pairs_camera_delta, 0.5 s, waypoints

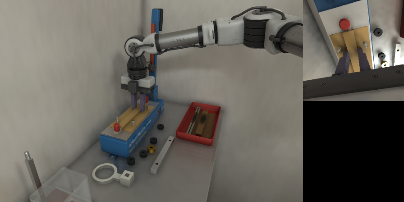R -48 23 748, 0 90 43, 92 17 -35, 22. Base. Camera 428, 0 -90 -43

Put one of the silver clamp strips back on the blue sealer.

position x=+0 y=+1 z=+0 rotation rx=+0.1 ry=+0.2 rz=+0.2 grip=+15 | base forward=+0 left=+0 turn_left=+0.0
